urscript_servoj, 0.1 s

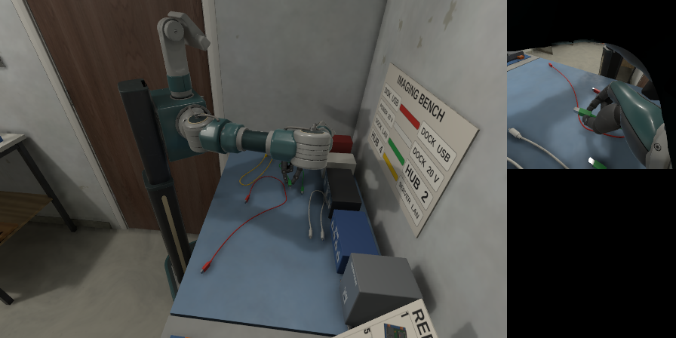R joints 98 54 -114 100 -52 112 85, 343 -267 917, -36 -40 -84, -86 49 13, 2, tips 17 34 124, 16 56 125, 7 45 63, -10 43 56, -22 42 51. Torso joints 641. Base. Camera -111 -868 1509, 37 72 -59, 89 -46 -1
servoj([1.7080, 0.9339, -1.9971, 1.7384, -0.9093, 1.9487, 1.4770])
rq_move(250)
set_thumb([0.017, 0.034, 0.124])
set_index([0.016, 0.056, 0.125])
set_middle([0.007, 0.045, 0.063])
set_ring([-0.010, 0.043, 0.056])
set_little([-0.022, 0.042, 0.051])
set_torso([0.641])
set_base([0.000, 0.000, 0.0000])

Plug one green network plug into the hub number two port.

servoj([1.7087, 0.9390, -1.9971, 1.7414, -0.9108, 1.9484, 1.4754])
rq_move(255)
set_thumb([0.018, 0.042, 0.122])
set_index([0.017, 0.049, 0.123])
set_base([-0.004, -0.009, -0.0775])
